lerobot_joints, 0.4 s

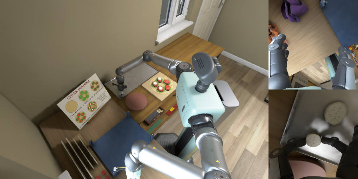R joints 79 52 -103 74 -67 -2 -144, 554 -424 4, 0 -3 -100, -23 -97 3, 33, tips 0 -26 128, 23 97 134, 0 25 130, -23 98 133. L joints -24 130 25 118 -67 29 -129, 450 368 295, 0 0 -100, 0 -100 0, 126, tips 0 76 145, 23 -74 147, 0 -74 147, -23 -74 147. Torso joints 805. Base. Camera 457 542 1216, -2 -64 -77, -100 3 1
{"right_j1.pos": 78.7, "right_j2.pos": 51.9, "right_j3.pos": -103.1, "right_j4.pos": 73.8, "right_j5.pos": -67.4, "right_j6.pos": -2.2, "right_j7.pos": -144.1, "right_grip.pos": 26, "right_thumb_x.pos": 0.0, "right_thumb_y.pos": -25.7, "right_thumb_z.pos": 127.8, "right_index_x.pos": 23.0, "right_index_y.pos": 97.3, "right_index_z.pos": 133.5, "right_middle_x.pos": 0.0, "right_middle_y.pos": 25.1, "right_middle_z.pos": 130.0, "right_ring_x.pos": -23.0, "right_ring_y.pos": 98.2, "right_ring_z.pos": 133.0, "left_j1.pos": -24.4, "left_j2.pos": 130.0, "left_j3.pos": 24.6, "left_j4.pos": 117.6, "left_j5.pos": -66.6, "left_j6.pos": 28.6, "left_j7.pos": -129.1, "left_grip.pos": 100, "left_thumb_x.pos": 0.0, "left_thumb_y.pos": 75.7, "left_thumb_z.pos": 144.9, "left_index_x.pos": 23.0, "left_index_y.pos": -74.1, "left_index_z.pos": 146.5, "left_middle_x.pos": 0.0, "left_middle_y.pos": -74.1, "left_middle_z.pos": 146.5, "left_ring_x.pos": -23.0, "left_ring_y.pos": -74.1, "left_ring_z.pos": 146.5, "t1.pos": 804.8, "forward.pos": 0.0, "left.pos": 0.0, "turn_left.pos": 0.0}

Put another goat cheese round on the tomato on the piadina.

{"right_j1.pos": 80.4, "right_j2.pos": 52.9, "right_j3.pos": -102.5, "right_j4.pos": 75.8, "right_j5.pos": -69.6, "right_j6.pos": -2.1, "right_j7.pos": -143.4, "right_grip.pos": 25, "right_thumb_x.pos": 0.0, "right_thumb_y.pos": -25.9, "right_thumb_z.pos": 128.5, "right_index_x.pos": 23.0, "right_index_y.pos": 95.3, "right_index_z.pos": 135.5, "right_middle_x.pos": 0.0, "right_middle_y.pos": 23.4, "right_middle_z.pos": 129.6, "right_ring_x.pos": -23.0, "right_ring_y.pos": 97.6, "right_ring_z.pos": 132.8, "left_j1.pos": -24.3, "left_j2.pos": 129.9, "left_j3.pos": 24.6, "left_j4.pos": 117.7, "left_j5.pos": -66.7, "left_j6.pos": 28.6, "left_j7.pos": -129.1, "left_grip.pos": 100, "left_thumb_x.pos": 0.0, "left_thumb_y.pos": 75.7, "left_thumb_z.pos": 144.9, "left_index_x.pos": 23.0, "left_index_y.pos": -74.1, "left_index_z.pos": 146.5, "left_middle_x.pos": 0.0, "left_middle_y.pos": -74.1, "left_middle_z.pos": 146.5, "left_ring_x.pos": -23.0, "left_ring_y.pos": -74.1, "left_ring_z.pos": 146.5, "t1.pos": 804.8, "forward.pos": -0.1, "left.pos": 0.0, "turn_left.pos": 0.0}
